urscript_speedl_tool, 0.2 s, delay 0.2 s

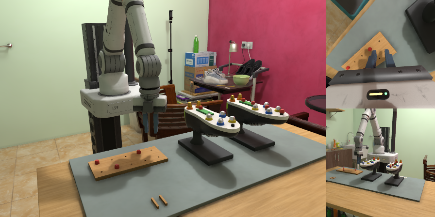R -48 333 820, 1 100 1, 99 0 -14, 22. Base. Camera 445, -1 30 95, 100 2 0

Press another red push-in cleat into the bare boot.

speedl(in_tool([-0.021, -0.062, 0.069, -0.01, -0.03, -0.15]), a=5)
rq_move(204)
set_base([0.000, 0.000, 0.00])
